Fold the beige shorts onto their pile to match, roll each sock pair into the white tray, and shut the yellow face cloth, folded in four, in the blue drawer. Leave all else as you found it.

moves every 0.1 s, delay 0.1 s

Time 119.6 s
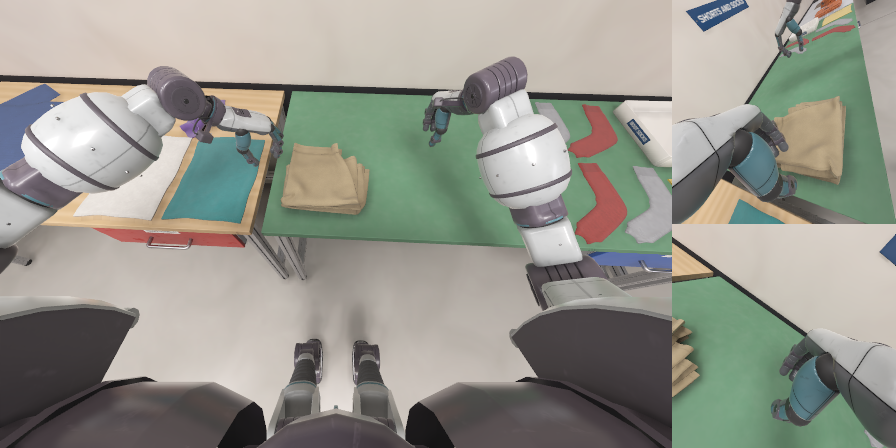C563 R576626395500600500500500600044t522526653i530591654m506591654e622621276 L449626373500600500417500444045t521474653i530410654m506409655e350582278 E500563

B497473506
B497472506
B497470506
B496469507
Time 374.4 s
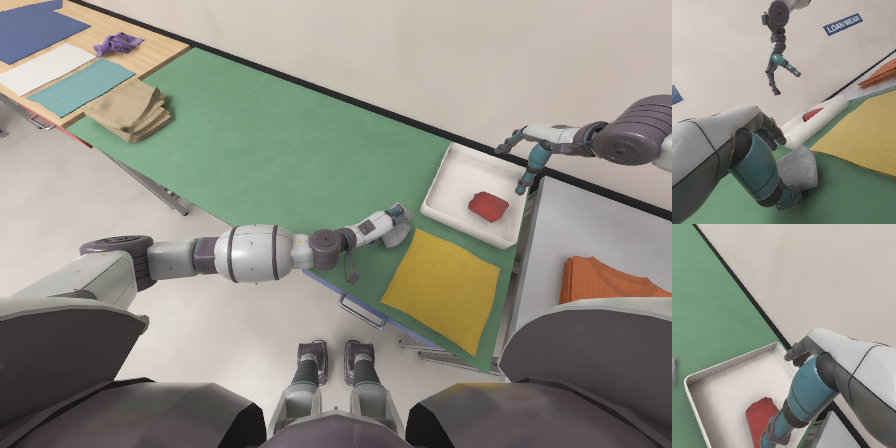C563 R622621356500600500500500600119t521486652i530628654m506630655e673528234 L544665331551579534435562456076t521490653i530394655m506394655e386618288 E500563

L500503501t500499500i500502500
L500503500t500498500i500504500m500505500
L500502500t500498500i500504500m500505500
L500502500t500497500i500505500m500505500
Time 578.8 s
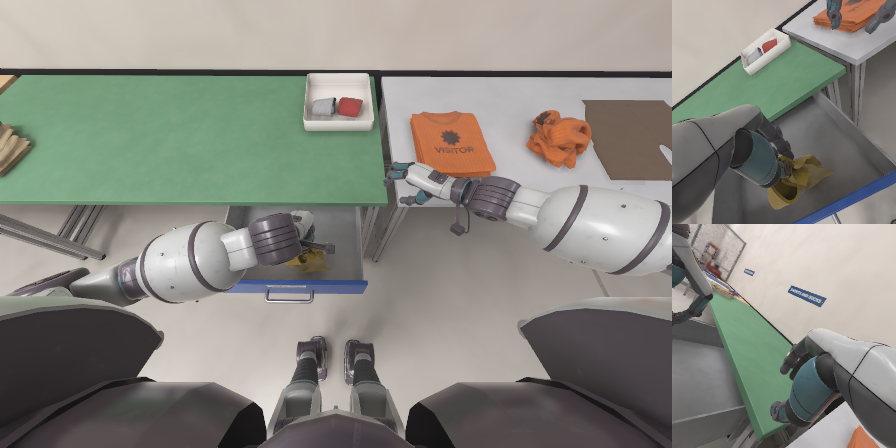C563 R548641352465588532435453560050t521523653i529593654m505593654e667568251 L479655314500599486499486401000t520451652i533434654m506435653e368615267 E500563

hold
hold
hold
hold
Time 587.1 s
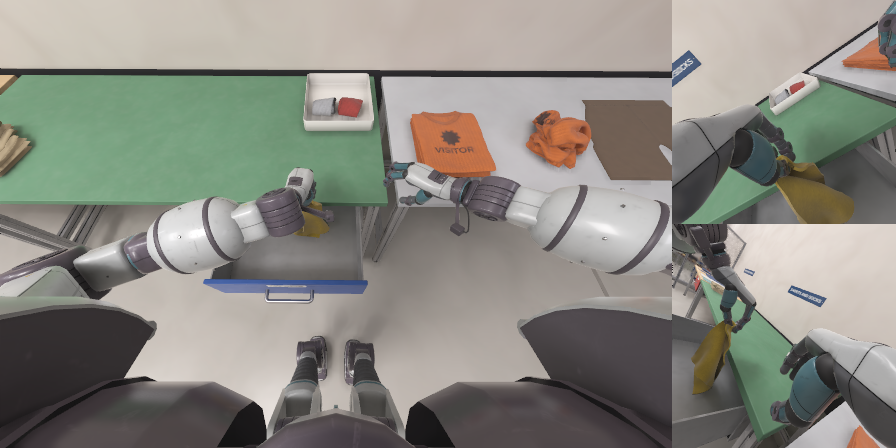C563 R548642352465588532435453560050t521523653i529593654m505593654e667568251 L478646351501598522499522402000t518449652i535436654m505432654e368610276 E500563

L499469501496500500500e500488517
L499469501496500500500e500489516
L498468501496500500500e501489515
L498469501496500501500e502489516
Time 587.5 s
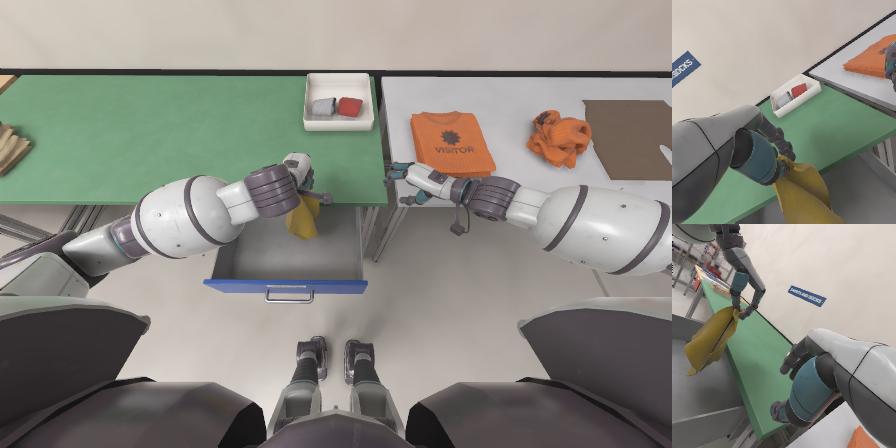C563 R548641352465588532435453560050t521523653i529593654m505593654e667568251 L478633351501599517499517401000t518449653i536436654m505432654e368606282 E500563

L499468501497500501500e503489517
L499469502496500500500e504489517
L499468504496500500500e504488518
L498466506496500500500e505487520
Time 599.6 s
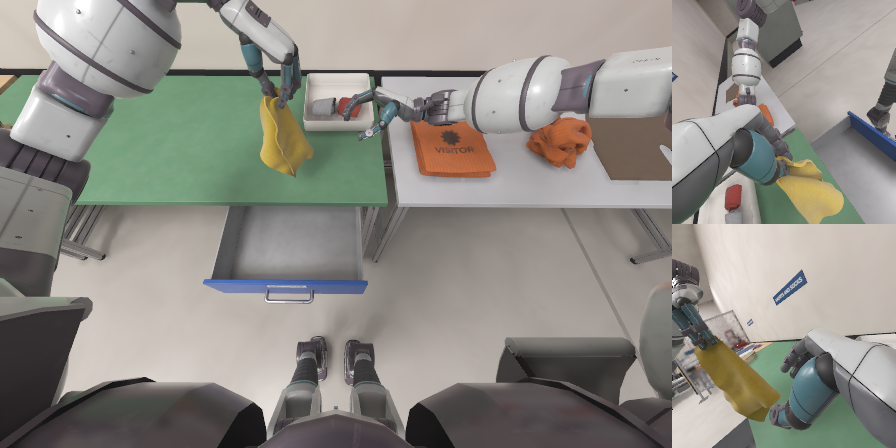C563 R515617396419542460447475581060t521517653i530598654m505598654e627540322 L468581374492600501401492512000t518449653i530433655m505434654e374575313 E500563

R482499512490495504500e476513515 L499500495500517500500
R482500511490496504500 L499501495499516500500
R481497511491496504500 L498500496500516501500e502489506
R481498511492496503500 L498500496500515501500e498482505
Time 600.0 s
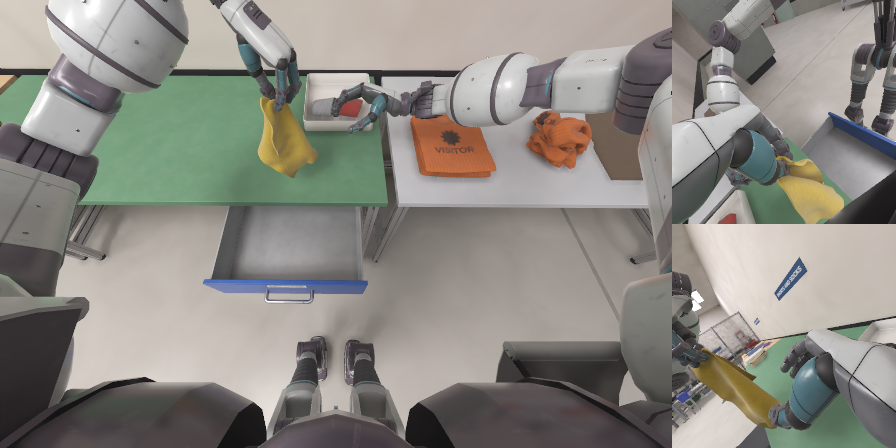C563 R508615400420531449442483580060t521517653i530598654m505598654e616545329 L467581372493600503407492536000t518449653i531433655m505434654e377574316 E500563

R481499510492496503500 L498499496500515500500e499485505
R481500508492496503500 L499500495499515500500e500487505
R482501508492496504500 L499500496499514500500e498484505
R483499509492496504500 L499499497500513500500e496480504
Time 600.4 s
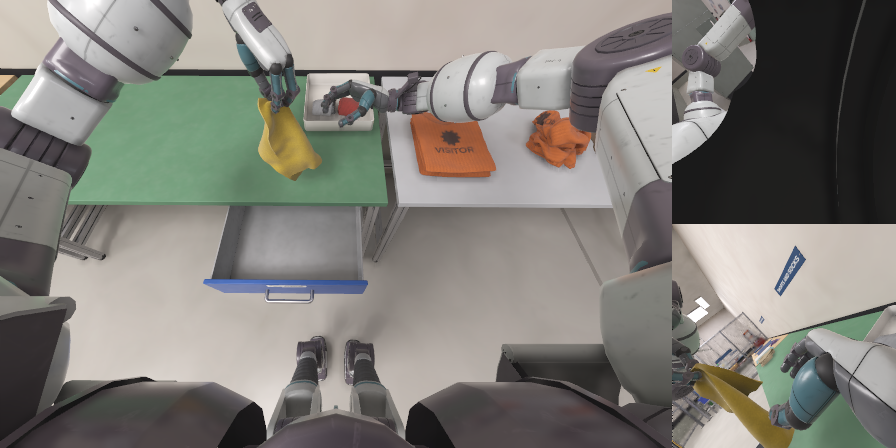C563 R500615404422521441438490578060t521517653i530598654m505598654e605548335 L466581371493600505417491556000t518449653i531433655m505434654e377568318 E500563

R484501507493496503500 L498500497500512500500e497481503
R484500506493497503500 L498499496500512500500
R484499506494497503500 L498499496500512500500e500487503
R485502505494497502500 L499502496499511500500e499484503
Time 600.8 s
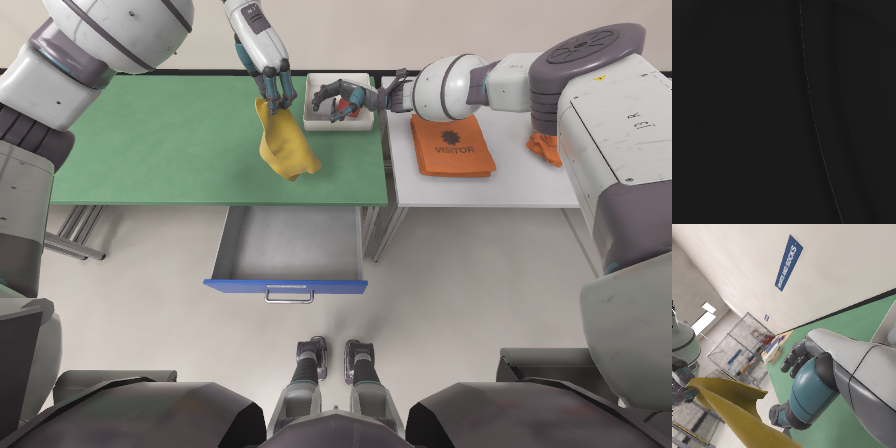C563 R493614407425511435434495575060t521517653i530598654m505598654e594553339 L466581369494600507429491570000t519450653i531433655m505434654e376561319 E500563

R486501506494497502500 L499500497500510500500e499486503
R487499506495498502500 L499498498500509500500
R488503503495498502500 L500500497500508500500e501493503
R493500502 L500500499500505501500
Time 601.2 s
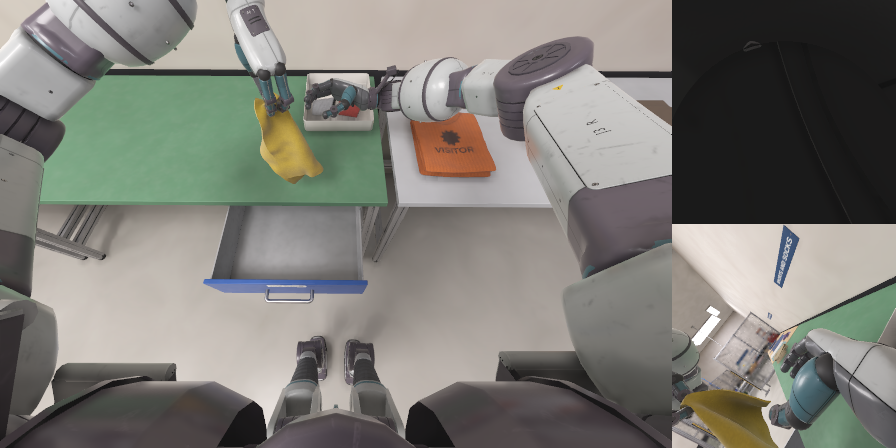C563 R487614410428503431431499572060t521517653i530598654m505598654e584558341 L465581368495600507440491580000t519450653i531433655m505435654e376557321 E500563

hold
R500500499500500500500
R500501499
hold
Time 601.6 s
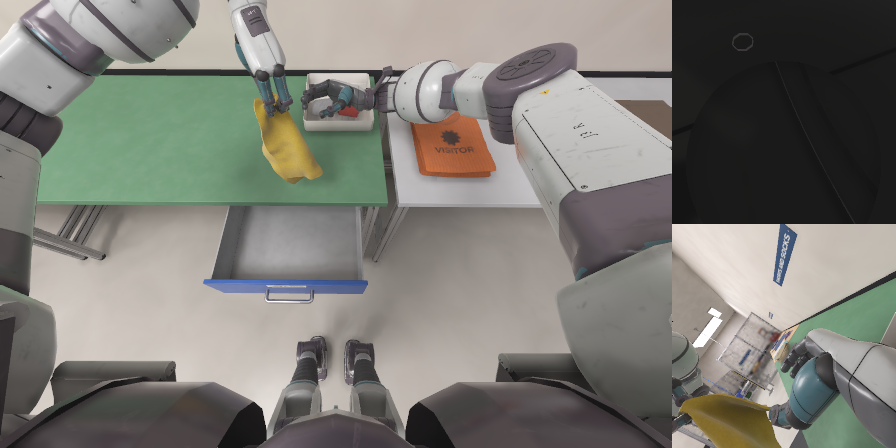C563 R486614410428500430430500572060t521517653i530598654m505598654e581560341 L465581368495600508444491582000t519450653i531432655m505435654e376555321 E500563

hold
hold
hold
hold
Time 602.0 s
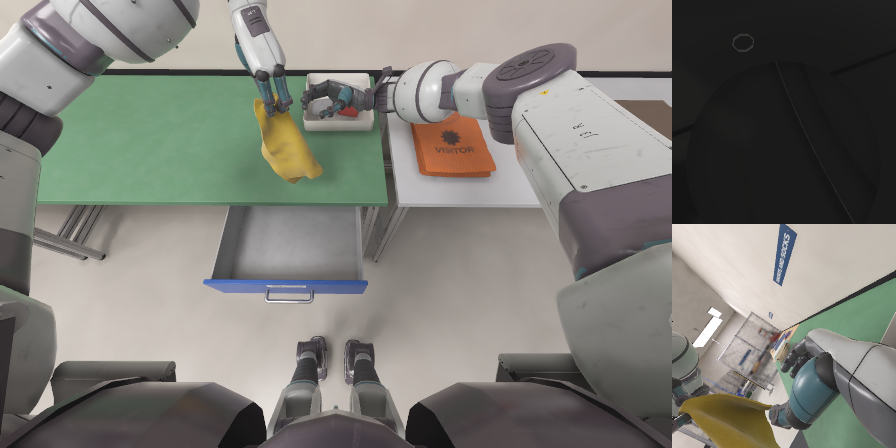C563 R486614410429500430430500571060t521517653i530598654m505598654e581560341 L465581368495600508444491582000t519450653i531432655m505435654e376555321 E500563

hold
hold
hold
hold
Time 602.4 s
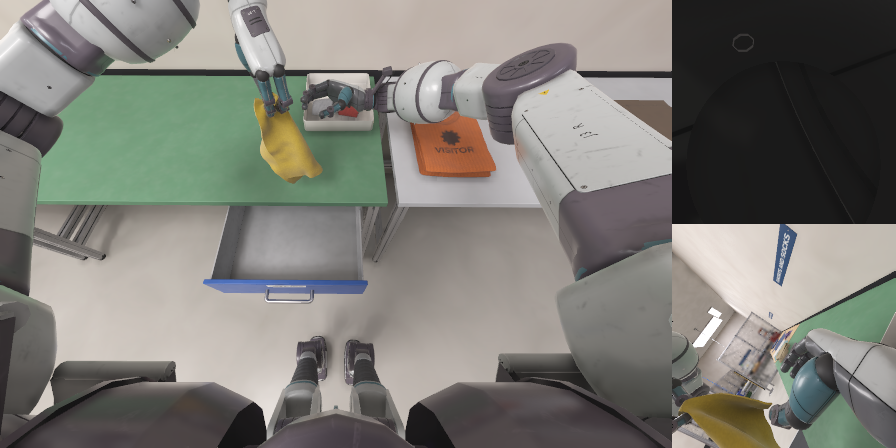C563 R486614410429500430430500571060t521517653i530598654m505598654e581560341 L465581368495600508444491582000t519450653i531432655m505435654e376555321 E500563

hold
hold
hold
hold
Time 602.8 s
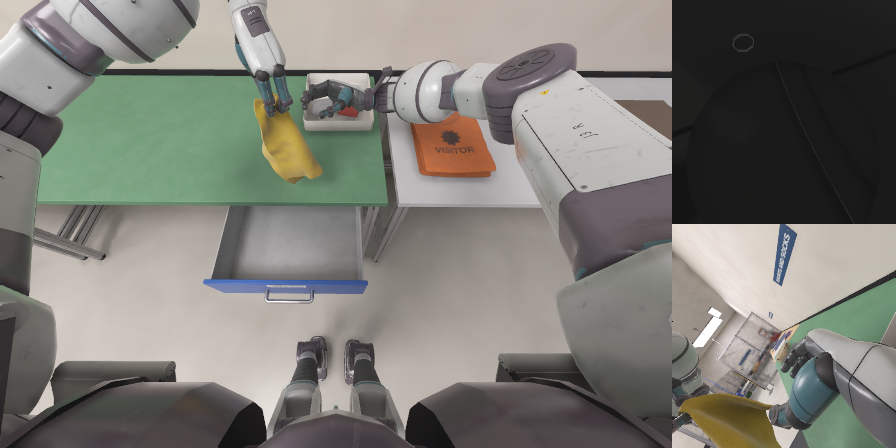C563 R486614410429500430430500571060t521517653i530598654m505598654e581560341 L465581368495600508444491582000t519450653i531432655m505435654e376555321 E500563

hold
hold
hold
hold
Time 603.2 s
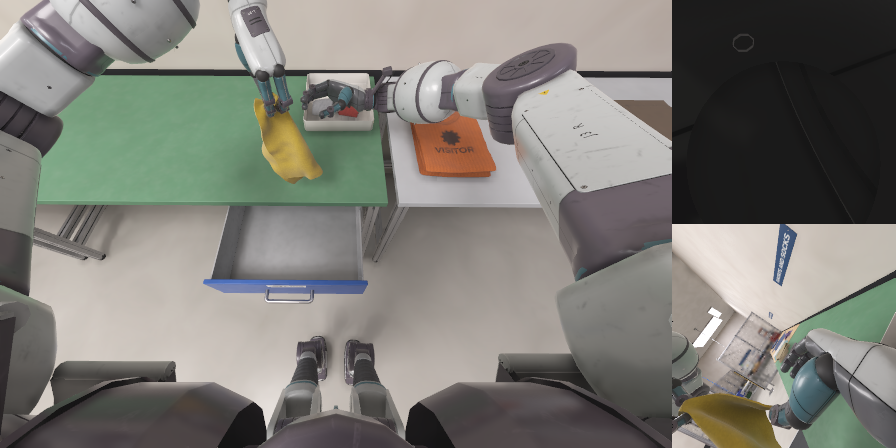C563 R486614410429500430430500571060t521517653i530598654m505598654e581560341 L465581368495600508444491582000t519450653i531432655m505435654e376555321 E500563

hold
hold
hold
hold
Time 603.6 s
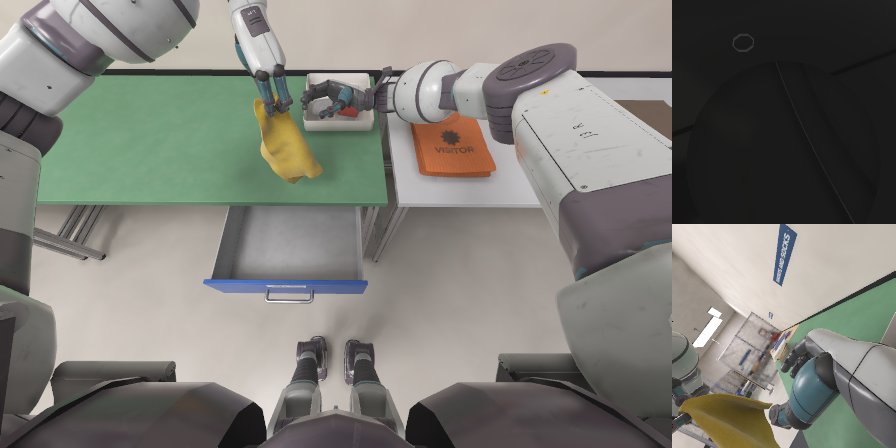C563 R486614410429500430430500571060t521517653i530598654m505598654e581560341 L465581368495600508444491582000t519450653i531432655m505435654e376555321 E500563

R499498500501499499500t500503500i500498500m500498500
R497495500503499498500t500506500i500495500m500495500
R495493499505499497500
R494493498505498496500t500504500i500496500m500495500
R492493496505498496500t500499500i501500500m501500500
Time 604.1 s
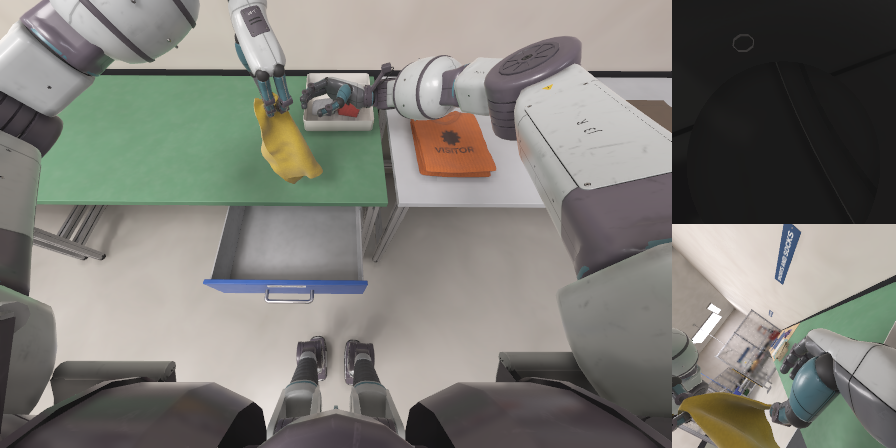C563 R485612410429505429429499571051t521522653i530594654m505594654e581557342 L465581368495600508444491582000t519450653i531432655m505435654e376555321 E500563

R491493495506498496500t501507499i500495499m500497499
R490494494507498495500t500500501i500499500m500499500
R489495492507498494500t500501500
R487495490508498494500t500510499i500494500m500496500
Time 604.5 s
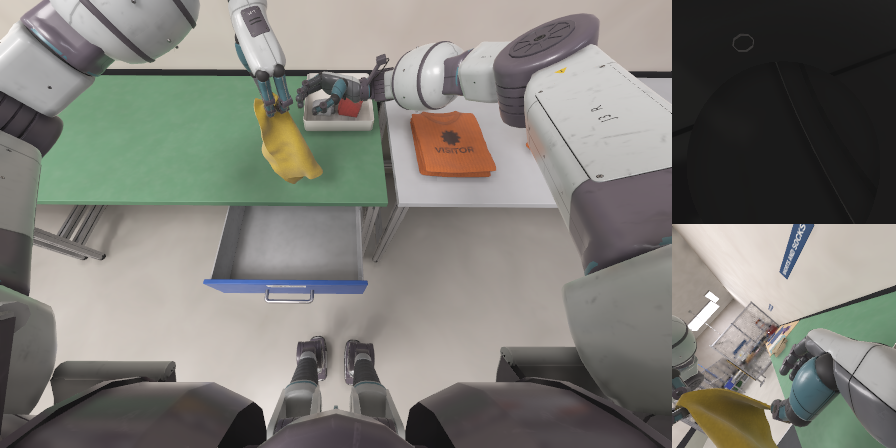C563 R481610408432515428427498568044t522526653i530590654m506591654e582551343 L465581368495600507444491582000t519450653i531432655m505435654e376555321 E500563

R486496489508497495500t500501500i500500501m500500501e505487500
R485496488508497495500m500501500e505488500
R485498486507498494500i500503500e503485500
R484495486508498494500e501480500 L500499500
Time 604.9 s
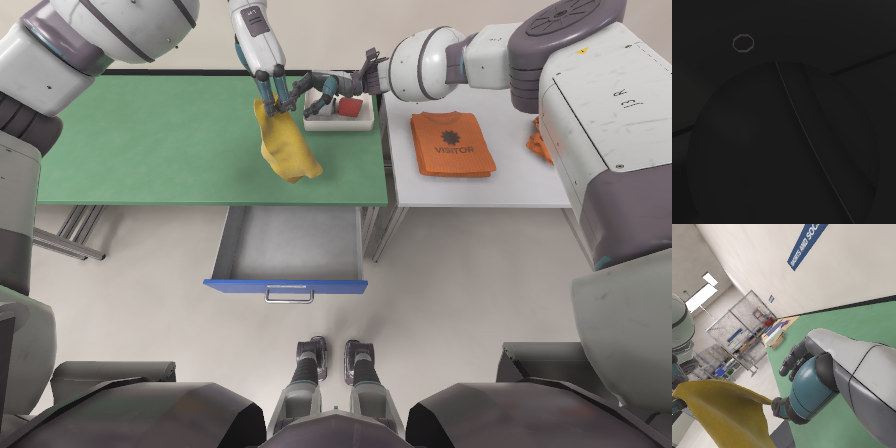C563 R475609403437528428424496565042t522528653i530590655m506590655e583545343 L465581368495600507444491582000t519450653i531432655m505435654e376555321 E500563

R484497486507498495500t500502500i500497500m500498500e498482501
R484503484505498496500t500503500i500498500m500499500
R484504484503499498500t501512498i500493499m500497499
R484505484502499499500t500501500i500499500m500498500
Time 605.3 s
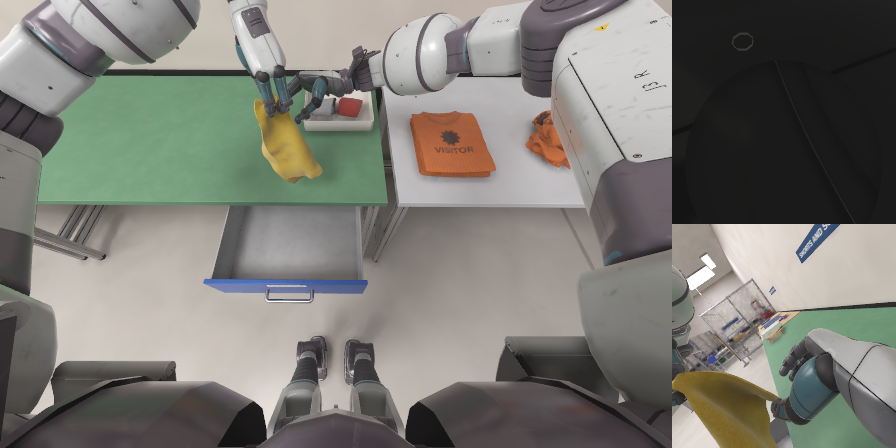C563 R469610397441539429422496563041t522528653i530589655m506590654e583538344 L465581368495600507444491582000t519450653i531432655m505435654e376555322 E500563

R485510482t500505499i500496499m500498500
R486512481t499495501i500502501
R488510484
R493505491
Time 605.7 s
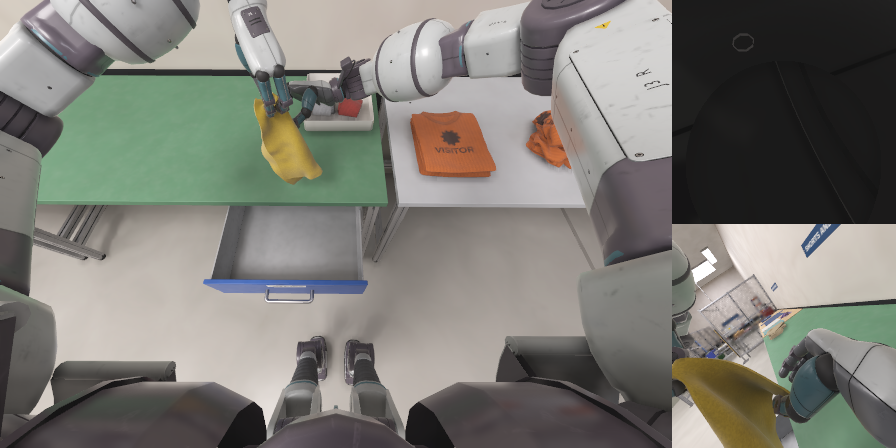C563 R462613390442541429422496562033t522533653i530585654m506587654e583539343 L465581368495600507444491582000t519450653i531432655m505435654e376555321 E500563

hold
hold
Rt500503500i500497500m500499501
R500501500i500497499m500500501
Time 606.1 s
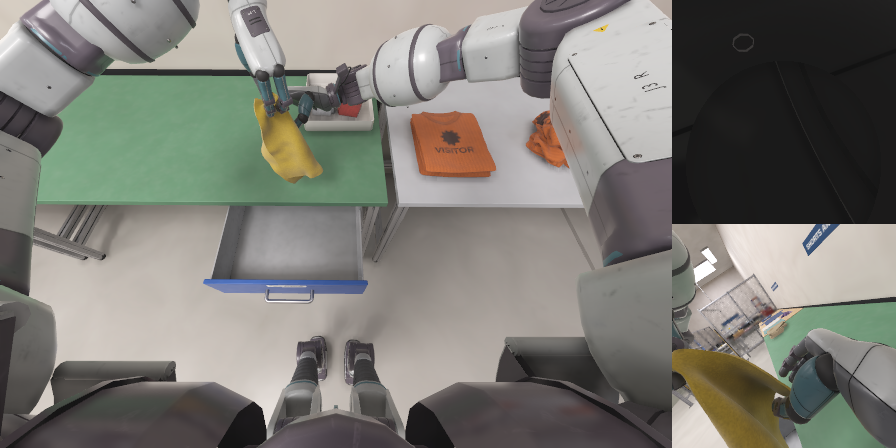C563 R461614387442541429422495562038t521529653i530587655m506587654e583539343 L465581368495600508444491582000t519450653i531432655m505435654e376555321 E500563

Rt501509498i500493498m500498499
Rt500503500i500497500m500497500
Rt500503499i500499500m500498499
Rt501512497i500493498m500495499
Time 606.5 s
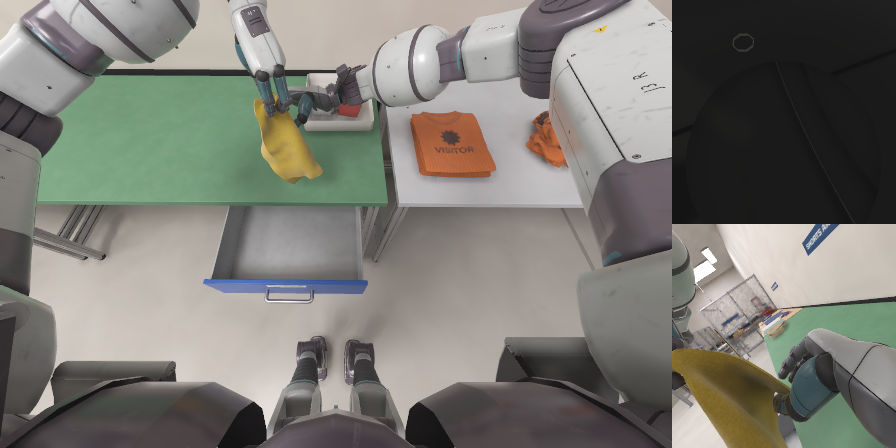C563 R461614387442540429422495562028t522535652i530582654m506585654e583539343 L465581368495600507444491582000t519450653i531432655m505435654e376555321 E500563

Rt500499500i500500501m500498500
Rt500503500i500497500m500499500
Rt501509498i500493498m500496499
Rt500498501i500499500m500498500
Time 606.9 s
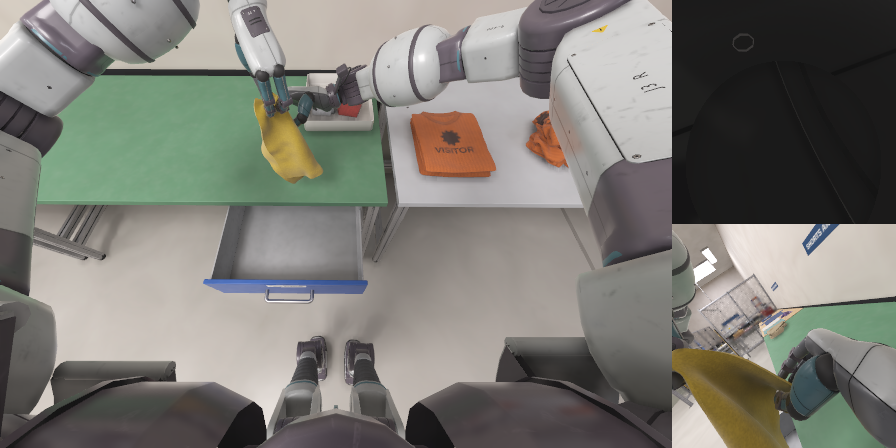C563 R461614387442540429422495562022t522538652i530580654m506582654e583539343 L465581368495600508444491582000t519450653i531432655m505435654e376555321 E500563

Rt500498500i500500501
Rt500505499i500495500m500498500
Rt499498502i500500501m500499501
Rt499495502m500501501
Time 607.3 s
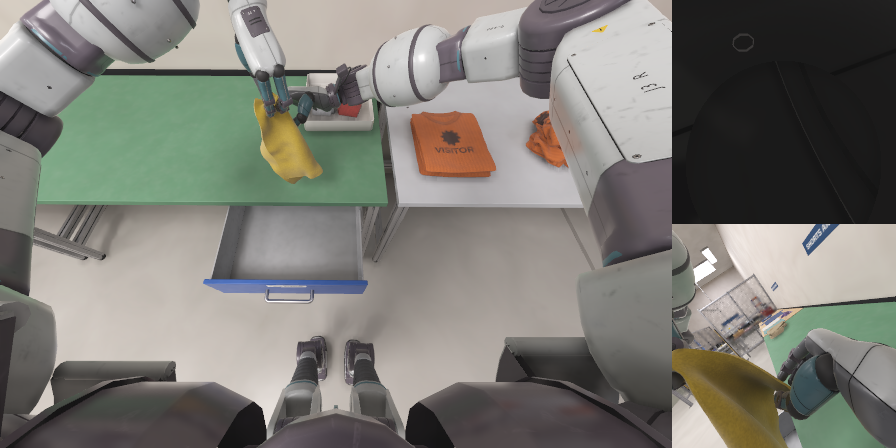C563 R461614387442540429422495562015t522542651i530575654m506580654e583539343 L465581368495600508444491582000t519450653i531432655m505435654e376555321 E500563

Rt500502500i500497500m500498500
Rt500499500i500501500m500497500
Rt500501500i500499500m500498500
Rt499500501m500497500
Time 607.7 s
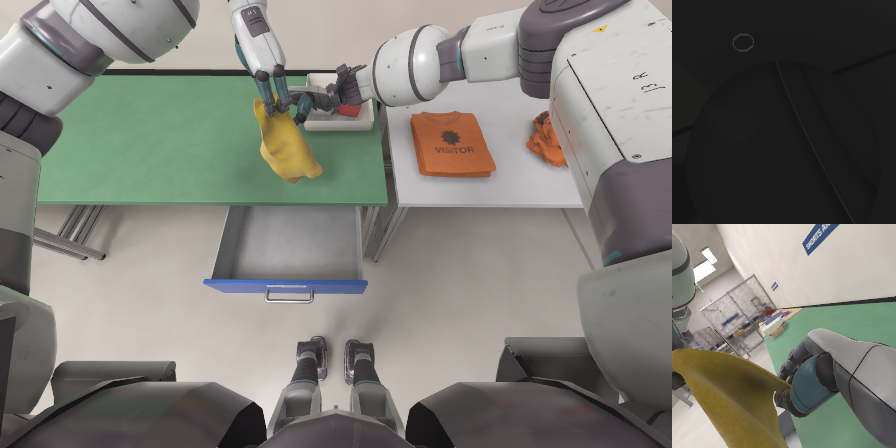C563 R461614387442540429422495562013t522542652i530573654m506578654e583539343 L465581368495600508444491582000t519450653i531432655m505435654e376555321 E500563

Rt500502500i500497500m500499500
Rt501510497i500492498m500497499
Rt500502500i500498500m500498500
Rt500502501i500497500m500496500
